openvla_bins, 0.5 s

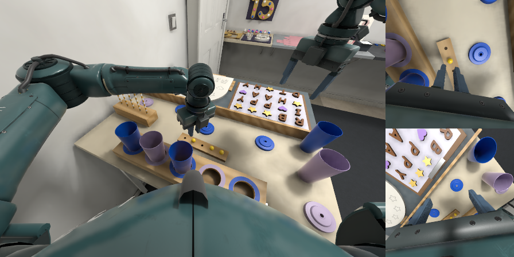R 328 -129 399, 0 66 75, 50 65 -58, 88. L 5 10 469, -6 58 82, 86 -39 34, 19. Base. Head 0 48. Camera 1295, 0 -67 -74

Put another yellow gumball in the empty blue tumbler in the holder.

128 128 128 128 128 128 204 129 132 139 128 129 128 45 128 128 128 128 128
